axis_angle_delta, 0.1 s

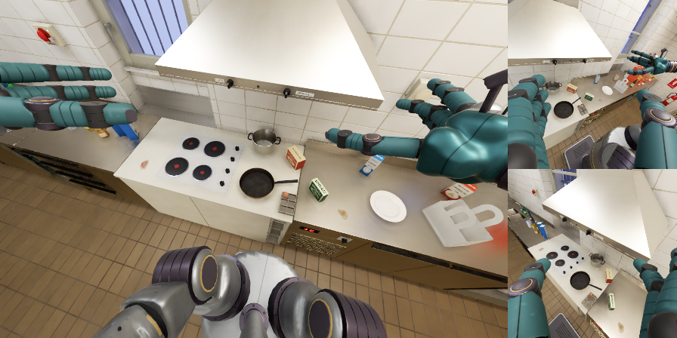R 459 -172 1824, 71 59 -38, 66 -75 6, 195, tips 0 -113 232, 37 164 207, 0 110 235, -37 164 207. L 255 366 1914, 72 -60 -34, -52 -80 31, 202, tips 0 120 232, 37 -117 234, 0 -117 234, -37 -117 234. Camera 38 18 2128, 54 15 -83, 27 -96 0

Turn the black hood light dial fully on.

right position: 1.5 4.0 0.3; rotation: 0.87 0.31 -0.39 7.6; gripper: 17.6; thumb: 0.0 1.0 -0.1; index: 0.0 0.0 0.0; middle: 0.0 -1.1 -0.1; ring: 0.0 0.0 0.0
left position: 0.0 0.1 0.0; rotation: -0.84 0.52 -0.14 0.1
